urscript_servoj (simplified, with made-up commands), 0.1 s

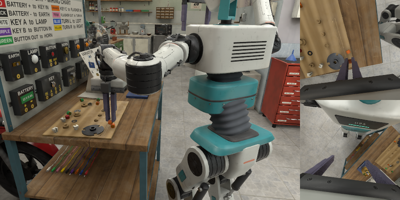R joints 150 15 -100 88 -33 98 -107, 304 -21 1222, 0 0 -100, 0 100 0, 128. L joints 96 138 -95 139 86 -92 -35, 135 479 887, 0 1 -100, -59 -81 -1, 13. Torso joints 334. Base. Camera -633 664 1264, 85 -40 -36, -42 -91 1
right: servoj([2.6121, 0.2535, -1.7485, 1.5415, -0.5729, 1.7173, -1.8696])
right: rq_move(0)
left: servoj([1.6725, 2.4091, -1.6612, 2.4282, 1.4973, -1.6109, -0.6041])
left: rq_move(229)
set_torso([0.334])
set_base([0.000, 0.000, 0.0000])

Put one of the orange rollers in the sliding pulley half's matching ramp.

right: servoj([2.6114, 0.2544, -1.7488, 1.5422, -0.5730, 1.7168, -1.8697])
left: servoj([1.6738, 2.2330, -1.6292, 2.4657, 1.5429, -1.6198, -0.3865])
left: rq_move(240)
set_base([0.000, 0.000, 0.0002])
